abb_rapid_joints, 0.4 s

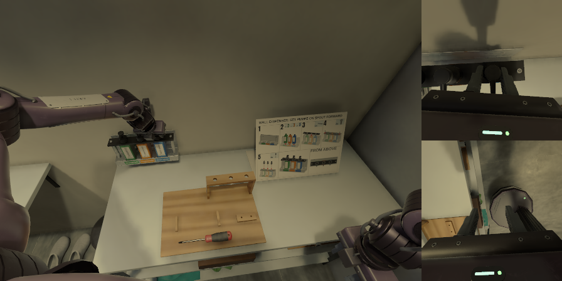R joints 94 72 -114 131 -75 -15 35, 326 -278 230, 2 -4 -100, -92 -38 0, 50. L joints 94 55 -122 79 -40 -11 -50, 629 408 215, 46 12 -88, 26 -97 0, 31. Torso joints 917. Base. Head 16 47. Camera 133 22 808, 65 19 -73, 28 -96 0
T_ROB_R: MoveAbsJ [93.8,72.1,-114.3,131.2,-74.6,-14.9,34.9], vmax, fine, tool0;
T_ROB_R: g_MoveTo 50.2;
T_ROB_L: MoveAbsJ [94.1,54.9,-122.2,79.4,-40.2,-11.4,-50.0], vmax, fine, tool0;
T_ROB_L: g_MoveTo 31.1;
Set_torso [917.5];
Set_base [0.0,0.0,0.0];
Set_head [16.0,47.0];

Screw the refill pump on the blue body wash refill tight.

T_ROB_R: MoveAbsJ [93.9,72.1,-114.3,131.2,-74.7,-15.0,35.0], vmax, fine, tool0;
T_ROB_L: MoveAbsJ [94.2,55.0,-122.3,79.1,-40.4,-10.5,-50.7], vmax, fine, tool0;
T_ROB_L: g_MoveTo 46.0;
Set_base [-0.1,0.1,0.0];
